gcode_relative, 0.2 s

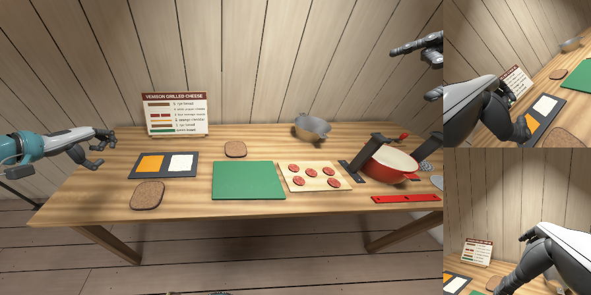R 468 -288 485, 19 75 -64, 93 8 36, 72, tips 15 -12 123, 16 105 124, 6 44 74. L 401 377 254, 29 -23 -93, -94 14 -33, 22, tips 16 -21 107, 17 -72 108, 6 -44 74. Base. Camera 138 12 553, 75 10 -66, 14 -99 0

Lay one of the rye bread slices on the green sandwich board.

T1 G91 G1 X0.0 Y0.0 Z0.0 A0.0 B0.0 C0.0 S71.8
T2 G91 G1 X-4.7 Y5.1 Z-44.7 A6.1 B0.1 C-4.1 S19.9
T2 M100 (thumb) -0.1 -0.7 0.1
T2 M100 (index) 0.3 0.6 0.0
T2 M100 (middle) 0.0 1.0 0.1
